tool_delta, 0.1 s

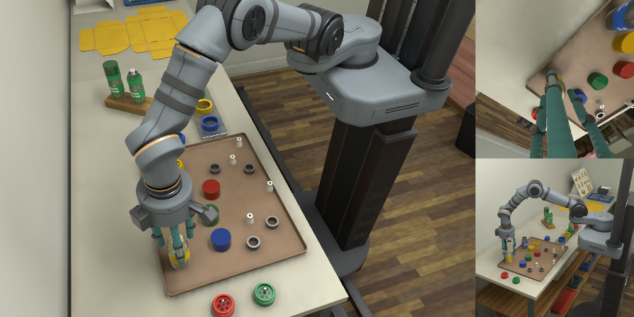R -132 691 415, -1 100 0, -31 -1 95, 59. Base. Camera 766, 0 71 70, 100 0 0

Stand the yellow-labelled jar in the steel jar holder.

R500500500500500500460 B500500500
